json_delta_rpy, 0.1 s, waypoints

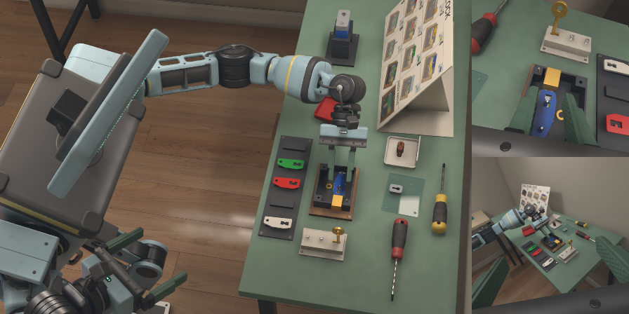R 404 -264 1255, 54 79 -29, 82 -57 -1, 110. L 662 191 904, 4 -76 -65, -100 -5 0, 32. Base. Camera 765 -792 2355, -20 55 -81, 97 22 -9

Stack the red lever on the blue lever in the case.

{"right": {"position": {"x": -0.3, "y": 0.2, "z": 0.2}, "rotation": {"roll": -0.4, "pitch": 0.0, "yaw": 0.4}}, "left": {"position": {"x": -9.7, "y": -2.2, "z": 20.0}, "rotation": {"roll": 0.0, "pitch": 0.0, "yaw": 12.5}}, "base": {"forward": 0.1, "left": -0.4, "turn_left": 0.0}}
